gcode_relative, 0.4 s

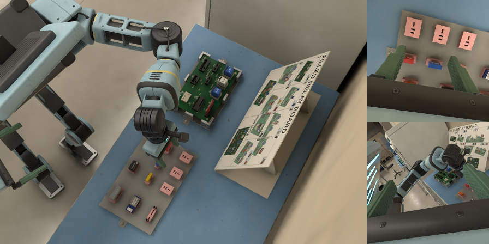R 416 -124 402, 20 98 -7, 93 -21 -30, 110. L 597 173 87, 26 6 -96, 22 -98 0, 70. Base. Camera 989 -194 1591, -26 29 -92, 74 68 0

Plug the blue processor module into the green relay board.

T2 G91 G1 X9.1 Y-96.0 Z-12.4 A-1.2 B4.5 C0.1 S69.8
